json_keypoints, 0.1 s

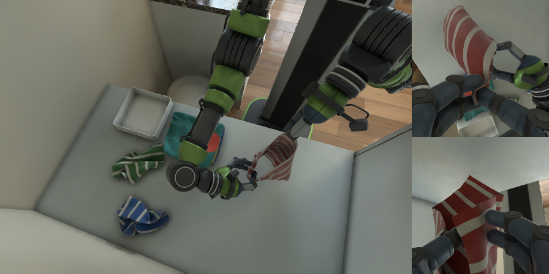R 525 -83 162, -67 41 -62, -47 -88 -7, 12, tips 0 -15 145, 12 14 146, -12 14 147. L 457 -35 359, 23 -18 -96, 93 -26 27, 0, tips 0 2 140, 12 -6 144, -12 -4 144. Base. Camera 709 -109 831, -32 -20 -93, -43 90 -5
{"right": {"points": [605.8, -131.9, 236.2, 532.4, -69.0, 163.3, 517.6, -96.8, 161.0], "thumb": [0.0, -15.1, 145.3], "index": [11.5, 13.6, 146.3], "middle": [-11.5, 13.7, 146.6]}, "left": {"points": [429.0, -13.5, 473.4, 466.3, -37.3, 361.5, 447.8, -32.0, 356.0], "thumb": [0.0, 2.1, 140.3], "index": [11.5, -6.0, 144.4], "middle": [-11.5, -4.1, 144.4]}, "base": [0.0, 0.0, 0.000]}

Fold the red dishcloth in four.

{"right": {"points": [606.0, -131.8, 236.7, 533.0, -68.6, 163.6, 517.8, -97.2, 161.3], "thumb": [0.0, -15.2, 145.2], "index": [11.5, 14.3, 146.1], "middle": [-11.5, 13.8, 146.7]}, "left": {"points": [428.9, -13.5, 473.5, 466.2, -37.2, 361.5, 447.6, -32.0, 356.0], "thumb": [0.0, -15.5, 129.4], "index": [11.5, 11.1, 135.3], "middle": [-11.5, 12.6, 135.7]}, "base": [0.2, 0.0, 0.000]}
